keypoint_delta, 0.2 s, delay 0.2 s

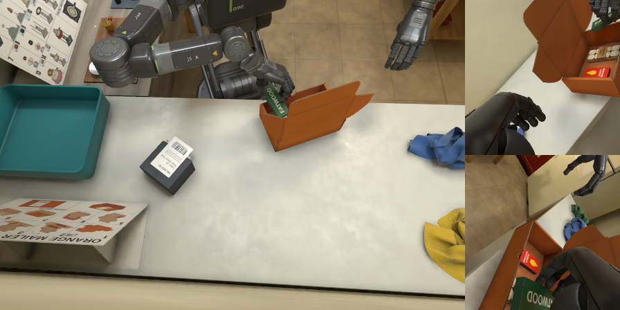R 90 817 528, 6 95 -31, 99 -2 13, 39, tips 16 17 124, 21 69 126, 4 74 124, -13 66 122, -27 68 109. L 445 775 628, -3 100 -8, 36 9 93, 66, tips 15 -6 124, 21 -87 125, 4 -87 125, -12 -88 122, -28 -90 109. Base. Camera 1709, -4 93 38, 100 4 0

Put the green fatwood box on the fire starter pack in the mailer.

R561522488514495490484495481t501516497i499487496m500498500r500500500l500500500 L501501500501500504497499496t500500500i500501501m500500500r500500500l500500500 B500500500
